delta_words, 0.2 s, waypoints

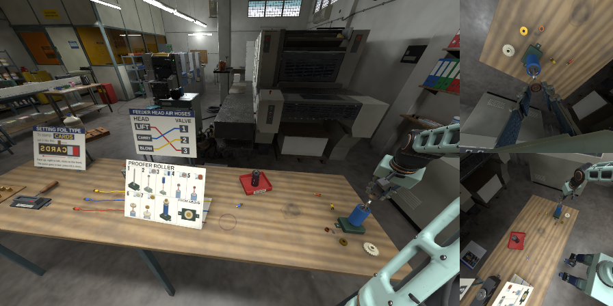R 590 475 420, 25 94 24, -68 -1 74, 30. Base. Camera 730, 0 56 83, 100 0 0

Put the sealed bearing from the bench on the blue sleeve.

R down 23 away 1 tipaway 0 close 30 B500500500
